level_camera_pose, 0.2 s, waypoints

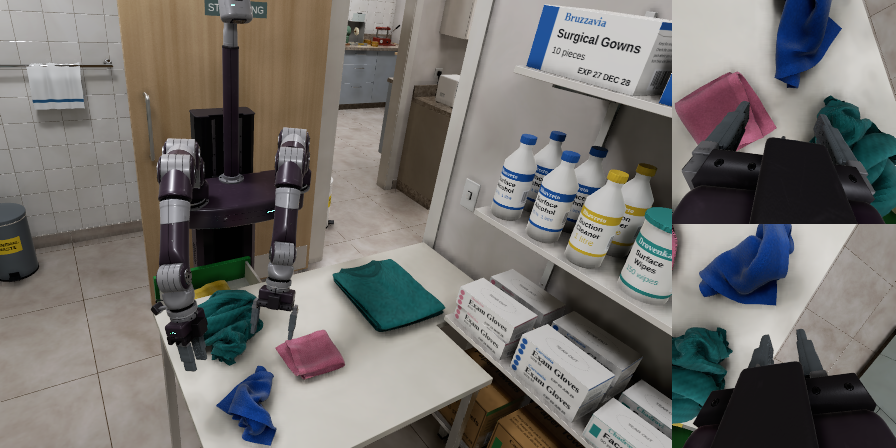R -255 874 826, 23 96 -19, -30 -11 -95, 36. L -85 905 983, -5 93 -37, -99 0 13, 94. Base. Camera 1815, 5 48 87, 99 -10 0
R436718457523596481470489405036 L479726496495593463401500513094 B500500500

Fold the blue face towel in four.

R442716456530595488467499406036
